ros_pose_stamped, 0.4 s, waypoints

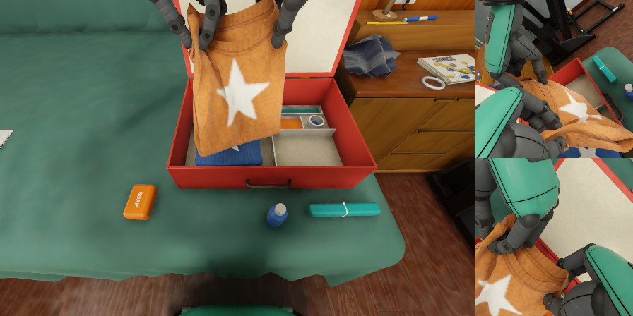R 563 -56 323, -1 1 -100, 97 26 0, 0, tips 16 44 122, 25 58 125, 7 56 124, -10 43 56, -22 42 51. L 560 55 324, 0 1 -100, -8 100 1, 0, tips 18 -42 122, 22 -59 125, 3 -55 124, -10 -43 56, -22 -42 51. Base. Head 0 27. Camera 297 -4 436, 56 0 -83, 0 -100 0
right_pose: {position: {x: 0.5630, y: -0.0559, z: 0.3226}, orientation: {x: -0.610, y: -0.793, z: -0.002, w: 0.005}}
right_gripper: {position: 0.0000}
right_thumb: {thumb_x: 0.0161, thumb_y: 0.0442, thumb_z: 0.1221}
right_index: {index_x: 0.0252, index_y: 0.0584, index_z: 0.1255}
right_middle: {middle_x: 0.0074, middle_y: 0.0561, middle_z: 0.1243}
right_ring: {ring_x: -0.0102, ring_y: 0.0431, ring_z: 0.0562}
right_little: {little_x: -0.0218, little_y: 0.0417, little_z: 0.0511}
left_pose: {position: {x: 0.5601, y: 0.0546, z: 0.3240}, orientation: {x: -0.038, y: 0.999, z: 0.003, w: 0.001}}
left_gripper: {position: 0.0000}
left_thumb: {thumb_x: 0.0177, thumb_y: -0.0419, thumb_z: 0.1224}
left_index: {index_x: 0.0221, index_y: -0.0588, index_z: 0.1248}
left_middle: {middle_x: 0.0028, middle_y: -0.0550, middle_z: 0.1236}
left_ring: {ring_x: -0.0104, ring_y: -0.0433, ring_z: 0.0562}
left_little: {little_x: -0.0219, little_y: -0.0419, little_z: 0.0511}
base: {forward: 0.0000, left: 0.0000, turn_left: 0.000}
head: {pan: 0.000, tilt: 0.479}

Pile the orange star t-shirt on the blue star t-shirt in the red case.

right_pose: {position: {x: 0.5608, y: -0.0525, z: 0.3244}, orientation: {x: -0.610, y: -0.792, z: -0.001, w: 0.002}}
right_thumb: {thumb_x: 0.0193, thumb_y: 0.0710, thumb_z: 0.1075}
right_index: {index_x: 0.0204, index_y: 0.0403, index_z: 0.1176}
right_middle: {middle_x: 0.0054, middle_y: 0.0425, middle_z: 0.1170}
right_ring: {ring_x: -0.0104, ring_y: 0.0434, ring_z: 0.0560}
right_little: {little_x: -0.0213, little_y: 0.0412, little_z: 0.0516}
left_pose: {position: {x: 0.5579, y: 0.0586, z: 0.3258}, orientation: {x: -0.039, y: 0.999, z: 0.001, w: 0.002}}
left_thumb: {thumb_x: 0.0190, thumb_y: -0.0683, thumb_z: 0.1080}
left_index: {index_x: 0.0210, index_y: -0.0442, index_z: 0.1184}
left_middle: {middle_x: 0.0047, middle_y: -0.0421, middle_z: 0.1168}
left_ring: {ring_x: -0.0106, ring_y: -0.0436, ring_z: 0.0560}
left_little: {little_x: -0.0213, little_y: -0.0410, little_z: 0.0517}
base: {forward: -0.0006, left: 0.0021, turn_left: 0.001}
